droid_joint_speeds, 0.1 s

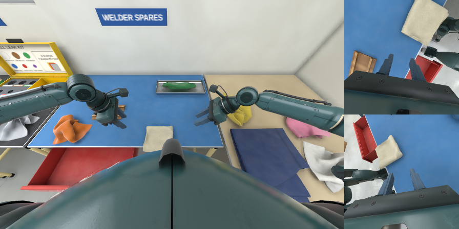R joints 63 59 -80 113 99 -48 -29, 411 -117 916, 7 66 -74, 95 -27 -15, 44. L joints 71 65 -80 124 78 -74 -20, 394 214 927, 13 -20 -97, -98 -20 -9, 44. Torso joints 415. Base. Head 0 52. Camera 105 0 1337, 62 0 -78, 0 -100 0

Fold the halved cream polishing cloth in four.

[-0.36, 0.30, 0.18, 0.04, 0.56, 0.21, -1.18, 0.60, -0.13, -0.14, -0.09, 0.42, -0.51, 0.06, 0.41, 0.60, 0.000, 0.000, 0.000, 0.00, 0.00, 0.00]
